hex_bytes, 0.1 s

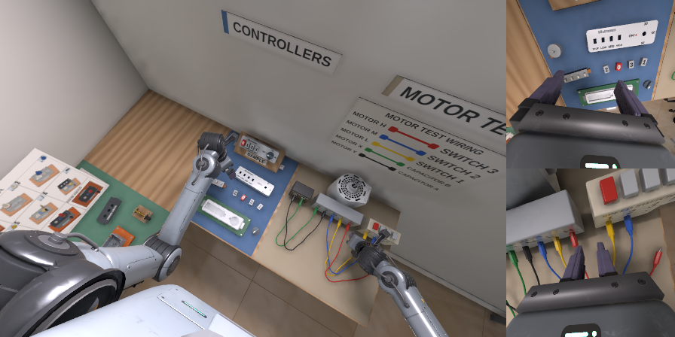R 426 879 30, 25 90 35, 82 0 -57, 25. L -117 779 303, 6 100 -1, 64 -5 -77, 94. Base. Camera 959, 0 93 36, 100 0 0

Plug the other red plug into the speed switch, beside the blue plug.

78F91E7D07A682D8C3BA9800800800800800800000800800800
